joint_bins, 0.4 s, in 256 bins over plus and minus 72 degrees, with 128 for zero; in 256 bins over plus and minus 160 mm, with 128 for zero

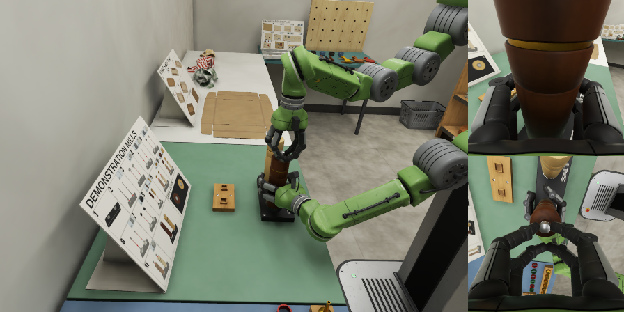R joints -27 46 21 44 57 -144 -105, 607 71 1024, 0 0 -100, -99 -16 0, 14, tips 19 -16 146, 18 14 146, -18 6 143, -18 -5 142. L joints 5 11 37 14 118 -79 -5, 632 13 899, 46 -88 -10, -89 -46 0, 24, tips 18 20 147, 18 -20 146, -18 -20 146, -18 20 146. Torso joints 764. Base. Camera 787 821 1480, -4 -85 -52, -100 2 5

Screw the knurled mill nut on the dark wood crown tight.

128 128 128 128 128 128 129 0 128 134 124 128 120 121 128 121 123 128 135 123 128 128 128 128 128 128 128 48 128 128 128 128 128 128 128 128 128 128 128 128 128 128 128 128
